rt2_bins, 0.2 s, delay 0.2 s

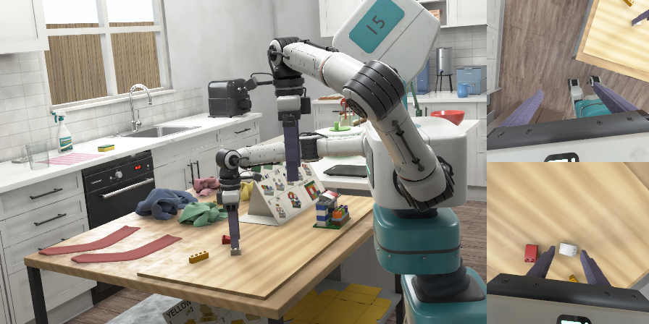R 545 -248 56, 0 0 -100, -9 100 0, 65. L 325 181 371, 0 0 -100, 0 -100 0, 128. Base. Camera 259 1450 657, 14 -97 -20, -99 -12 -8

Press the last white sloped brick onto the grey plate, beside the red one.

0 128 128 117 128 128 128 126 128 128 128 128 128 128 0 128 128 128
